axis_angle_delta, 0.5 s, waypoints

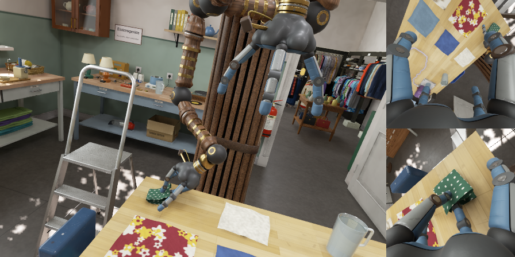R 433 -158 897, 17 -62 -76, -20 74 -65, 0, tips 0 -8 182, 115 0 177, 0 10 184, -114 0 178. L 682 146 1428, 0 0 -100, 0 -100 0, 195, tips 0 110 179, 110 0 179, 0 -110 179, -110 0 179. Camera 1272 141 1524, -91 -25 -34, -32 93 17

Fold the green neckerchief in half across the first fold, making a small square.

right position: 0.0 0.1 -0.4; rotation: -0.97 -0.22 0.12 1.9; gripper: 0.0; thumb: 0.0 1.7 -0.9; index: 0.1 0.0 0.0; middle: 0.0 -2.4 -1.3; ring: -0.1 0.0 0.0
left position: 0.0 0.0 0.0; rotation: -0.79 -0.61 -0.04 0.1
